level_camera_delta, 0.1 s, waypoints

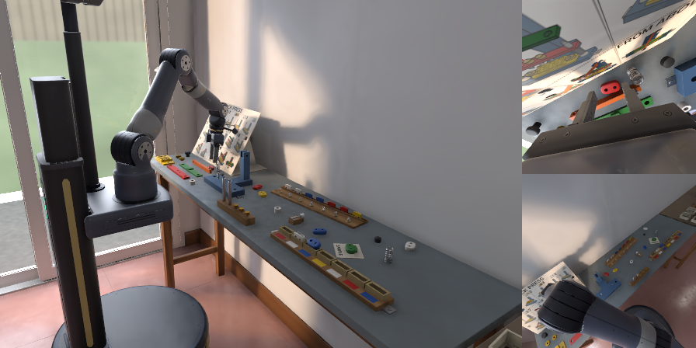R -209 519 1735, -12 99 -5, 36 -1 -93, 48. Base. Camera 570, 1 32 95, 100 -2 0

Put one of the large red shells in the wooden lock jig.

R498531499500499500500 B500500500
